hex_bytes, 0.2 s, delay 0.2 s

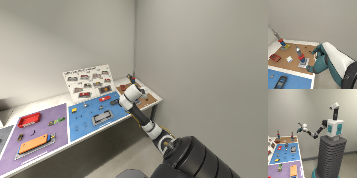R 42 438 537, -27 78 57, 90 -1 43, 32, tips 15 14 124, 15 79 126, 6 44 74, -10 40 66, -21 39 59. Base. Head -43 35. Camera 638, 1 59 80, 100 -2 0

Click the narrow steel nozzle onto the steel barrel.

8087F3802800800800A99800800800800800800800800800800800800800800800800800800800800
